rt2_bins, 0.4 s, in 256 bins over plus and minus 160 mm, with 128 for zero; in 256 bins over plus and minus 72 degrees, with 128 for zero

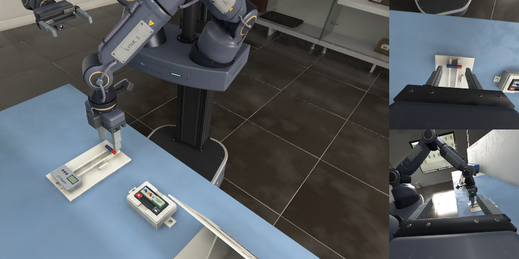R 325 -231 277, 29 95 -7, 95 -30 -11, 110. L 504 22 60, 0 0 -100, 25 97 0, 56. Base. Camera 947 460 636, -70 -28 -66, -43 90 7

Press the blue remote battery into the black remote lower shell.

0 128 128 128 128 128 128 0 127 128 111 128 128 128 125 128 128 128
